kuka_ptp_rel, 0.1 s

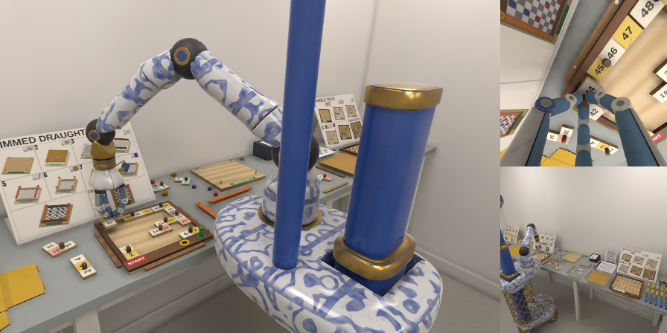R joints -24 50 14 86 -16 45 -139, 509 294 52, 2 1 -100, -100 -5 -2, 6, tips 0 -10 146, 10 6 146, -10 6 145. Torso joints 552. Base. Camera -388 562 542, 68 -64 -36, -67 -74 3

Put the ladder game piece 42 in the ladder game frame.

PTP_REL {A1 -0.05, A2 0.03, A3 -0.02, A4 0.05, A5 -0.03, A6 -0.09, A7 0.07}
GRIP(0.0)
